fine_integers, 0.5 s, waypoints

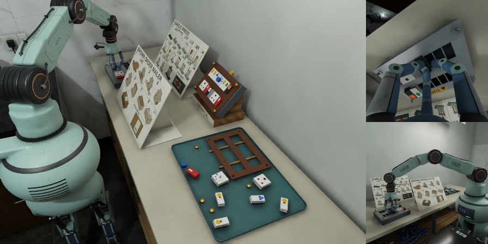R 576 -320 64, 0 0 -100, 61 -79 0, 16, tips 0 -14 144, 17 10 146, -13 7 144. Base. Camera -855 -244 792, 73 -25 -64, -32 -95 0
57613,-32003,6407,-29695,-10181,1,1574,0,-1415,14413,1654,953,14622,-1271,671,14422,0,0,0

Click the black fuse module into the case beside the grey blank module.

57461,-31755,6480,-29705,-10195,0,3541,0,-3065,15064,1707,997,14644,-2292,1367,14878,8,-6,0
